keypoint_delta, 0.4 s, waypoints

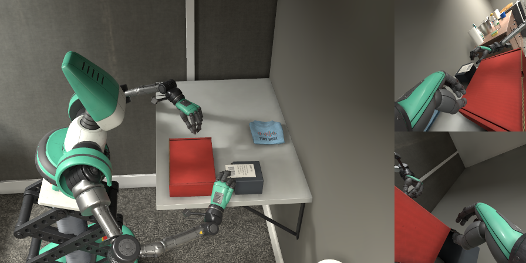R 111 1300 1387, 38 23 90, 10 -97 21, 26, tips 15 27 124, 23 67 125, 6 68 125, -10 40 66, -22 39 60. L -13 1256 1645, 29 91 -30, -65 42 63, 6, tips 15 -36 124, 23 -57 126, 6 -57 125, -9 -40 66, -21 -39 60. Base. Camera 1381, 0 61 79, 100 0 0

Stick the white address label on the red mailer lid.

R504502510499504498500495500t499500500i500500500m500500500r500500500l500500500 L500500500503498497497502503t500500500i500500500m500500500r500500500l500500500 B500500500
